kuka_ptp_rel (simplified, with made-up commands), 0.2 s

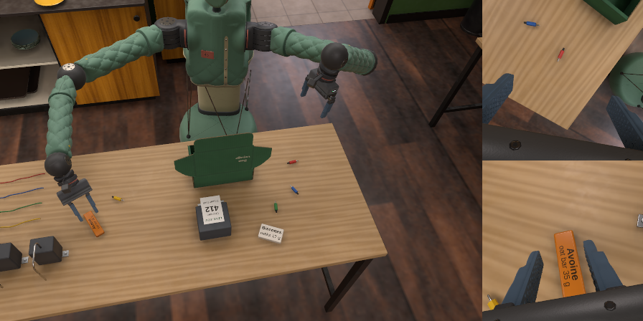R joints 99 47 -93 61 -66 55 -29, 1079 -435 80, 55 43 -72, 62 -79 0, 49. L joints 111 53 -71 87 -73 115 -15, 755 381 358, 9 -16 -98, -85 -53 1, 110. Torso joints 433. Base. Camera 1783 81 1423, -58 3 -81, 0 100 4

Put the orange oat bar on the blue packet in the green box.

R: PTP_REL {A1 -1.79, A2 -0.53, A3 -0.03, A4 -0.24, A5 -0.60, A6 -1.69, A7 -0.52}
L: PTP_REL {A1 0.00, A2 0.03, A3 0.01, A4 0.05, A5 0.01, A6 -0.01, A7 0.02}
